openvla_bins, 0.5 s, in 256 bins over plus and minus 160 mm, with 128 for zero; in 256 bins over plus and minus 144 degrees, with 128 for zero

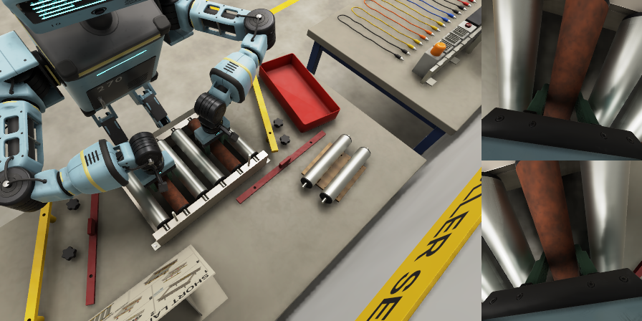R -256 72 933, -3 49 87, -75 57 -35, 47. L -93 -49 1008, -3 49 87, -75 56 -34, 47. Base. Camera 1716, 3 -49 -87

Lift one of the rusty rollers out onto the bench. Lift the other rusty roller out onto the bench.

129 112 100 128 128 128 84 129 112 99 128 128 128 84 128 128 128
